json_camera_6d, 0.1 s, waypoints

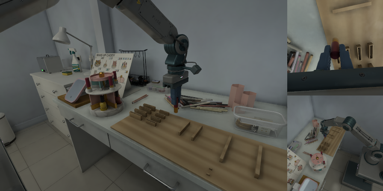R 136 22 593, 8 92 38, -73 31 -61, 17. Base. Camera 349, -7 -92 -37
{"arm": {"position": [0.136, 0.022, 0.593], "rotation": [0.682, 0.227, -0.696, -0.727, 0.315, -0.610], "gripper": 0.017}, "base": [0.000, 0.000, 0.000]}

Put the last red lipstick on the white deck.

{"arm": {"position": [0.070, -0.053, 0.597], "rotation": [0.312, 0.337, -0.888, -0.947, 0.185, -0.263], "gripper": 0.000}, "base": [0.000, 0.000, 0.001]}
